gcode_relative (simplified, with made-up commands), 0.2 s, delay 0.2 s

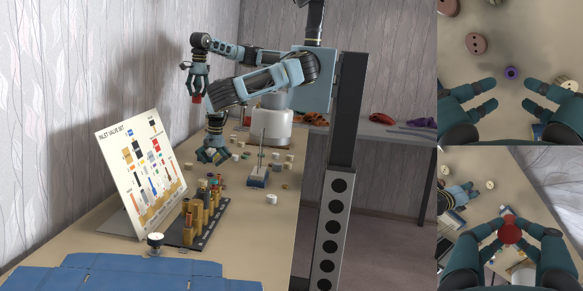R 509 -72 1100, 1 0 -100, 77 -64 0, 15, tips 19 -16 130, 19 15 130, -19 15 129, -19 -16 130. L 384 81 840, 0 1 -100, 99 -16 0, 36, tips 19 26 110, 19 -26 111, -19 -26 110, -19 26 110. Base. Camera 28 1658 1348, 20 -95 -25, -97 -23 7

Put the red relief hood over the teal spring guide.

T1 G91 G1 X-0.1 Y0.4 Z0.1 A0.0 B0.0 C0.0 S0.0
T2 G91 G1 X0.4 Y0.5 Z-0.6 A0.0 B0.0 C0.0 S36.1
